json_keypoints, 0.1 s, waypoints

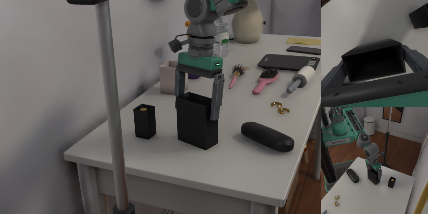R 234 -564 95, 12 6 -99, 44 -90 0, 110. Camera 642 393 547, -28 -88 -39, -94 33 -5
{"arm": {"points": [218.9, -572.1, 213.9, 205.3, -506.1, 95.3, 262.2, -622.6, 94.9]}}

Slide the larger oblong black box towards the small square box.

{"arm": {"points": [219.3, -571.9, 213.1, 206.3, -507.4, 94.4, 261.9, -621.2, 94.1]}}
